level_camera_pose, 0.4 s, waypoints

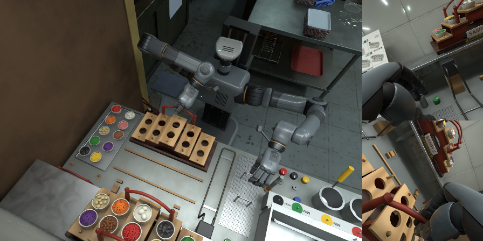R 17 869 624, -45 89 3, -37 -15 -92, 0, tips 17 39 124, 24 51 125, 6 48 124, -13 41 60. L 318 889 314, -38 88 -30, 25 41 88, 36, tips 17 -20 124, 26 -73 125, 6 -73 125, -15 -73 121. Base. Camera 1869, 2 84 55, 100 -3 0
R504717406455589503463485408000t500500500i500500500m500500500r500500500 L579722328462588470525541588036t500500500i500500500m500500500r500500500 B500500500

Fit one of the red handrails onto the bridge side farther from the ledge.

R504718405458591504458484411000t501507498i500496499m500498499r500500502 L580722328462588470525541588037i500499500
